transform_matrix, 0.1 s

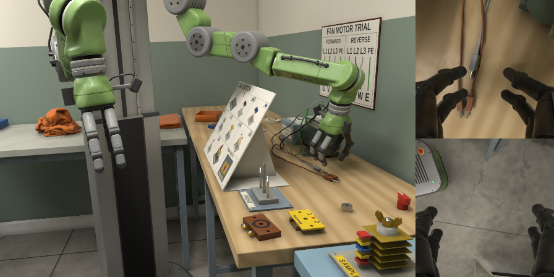R 553 -258 196, 8 6 -99, 98 -20 7, 126, tips 18 -74 147, 18 74 147, -18 74 147, -18 -74 147. L 527 423 53, -24 9 -97, 13 99 6, 50, tips 18 33 146, 18 -33 147, -18 -33 147, -18 33 146. Base. Camera 1201 -437 381, -82 52 -24, 54 84 -4
right matrix: 0.191 0.978 0.083 0.553 0.979 -0.196 0.057 -0.258 0.072 0.070 -0.995 0.196; gripper: 0.126; thumb: 0.018 -0.074 0.147; index: 0.018 0.074 0.147; middle: -0.018 0.074 0.147; ring: -0.018 -0.074 0.147
left matrix: -0.962 0.127 -0.240 0.527 0.109 0.990 0.087 0.423 0.249 0.058 -0.967 0.053; gripper: 0.050; thumb: 0.018 0.033 0.146; index: 0.018 -0.033 0.147; middle: -0.018 -0.033 0.147; ring: -0.018 0.033 0.146
base: 0.000 0.000 0.000

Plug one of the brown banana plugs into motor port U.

right matrix: 0.191 0.978 0.081 0.554 0.979 -0.196 0.057 -0.258 0.072 0.068 -0.995 0.195
left matrix: -0.975 0.099 -0.199 0.524 0.098 0.995 0.015 0.426 0.200 -0.004 -0.980 0.045
